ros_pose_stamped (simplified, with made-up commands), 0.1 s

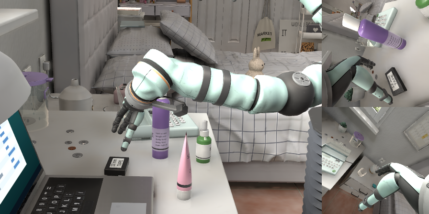R 544 2 1065, 0 0 -100, 100 0 0, 81, tips 13 -10 103, 18 89 104, 3 90 105. L 690 516 799, 35 13 -93, -39 92 -2, 81, tips 13 10 103, 18 -89 104, 3 -90 105. Camera 424 1432 1166, 19 -94 -30, -98 -20 2
right_pose: {position: {x: 0.5437, y: 0.0022, z: 1.0649}, orientation: {x: 0.707, y: 0.707, z: -0.001, w: 0.000}}
right_gripper: {position: 0.0806}
right_thumb: {thumb_x: 0.0126, thumb_y: -0.0103, thumb_z: 0.1033}
right_index: {index_x: 0.0178, index_y: 0.0890, index_z: 0.1043}
right_middle: {middle_x: 0.0034, middle_y: 0.0896, middle_z: 0.1053}
left_pose: {position: {x: 0.6903, y: 0.5163, z: 0.7986}, orientation: {x: -0.200, y: 0.961, z: 0.027, w: 0.190}}
left_gripper: {position: 0.0806}
left_thumb: {thumb_x: 0.0127, thumb_y: 0.0104, thumb_z: 0.1033}
left_index: {index_x: 0.0178, index_y: -0.0891, index_z: 0.1043}
left_middle: {middle_x: 0.0035, middle_y: -0.0896, middle_z: 0.1052}

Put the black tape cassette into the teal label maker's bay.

right_pose: {position: {x: 0.5440, y: 0.0022, z: 1.0647}, orientation: {x: 0.707, y: 0.707, z: -0.001, w: 0.000}}
left_pose: {position: {x: 0.6902, y: 0.5172, z: 0.7944}, orientation: {x: -0.200, y: 0.961, z: 0.027, w: 0.190}}
